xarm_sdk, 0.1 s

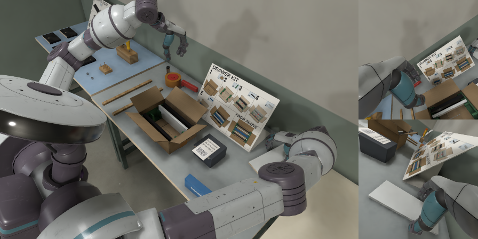R 931 -182 30, -2 2 -100, 19 98 2, 88, tips 21 3 153, 29 112 155, 6 112 154. L 710 327 432, -3 -1 -100, -100 0 3, 47, tips 21 -25 153, 30 -91 154, 6 -92 154. Base. Camera 93 -436 1009, 45 54 -71, 76 -65 0
right.set_servo_cartesian([930.9, -181.6, 30.3, 179.1, -1.2, 169.2])
right.set_gripper_position(629)
right.move_thumb(21.4, 3.4, 153.1)
right.move_index(29.4, 111.8, 154.8)
right.move_middle(5.9, 112.0, 154.4)
left.set_servo_cartesian([709.6, 327.3, 431.7, 178.2, -0.4, -89.9])
left.set_gripper_position(333)
left.move_thumb(21.1, -24.6, 153.1)
left.move_index(30.1, -91.4, 154.1)
left.move_middle(5.7, -91.8, 153.9)
base.move(0.0, 0.0, 0.0)

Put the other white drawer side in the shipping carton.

right.set_servo_cartesian([930.9, -181.7, 25.3, 179.2, -1.1, 169.1])
right.set_gripper_position(628)
right.move_thumb(21.4, 3.7, 153.2)
right.move_index(29.3, 111.2, 154.8)
right.move_middle(5.8, 112.1, 154.4)
left.set_servo_cartesian([709.6, 327.8, 431.3, 178.2, -0.4, -89.9])
left.set_gripper_position(334)
left.move_thumb(21.3, -25.0, 153.1)
left.move_index(29.4, -91.7, 154.0)
left.move_middle(5.7, -92.3, 153.9)
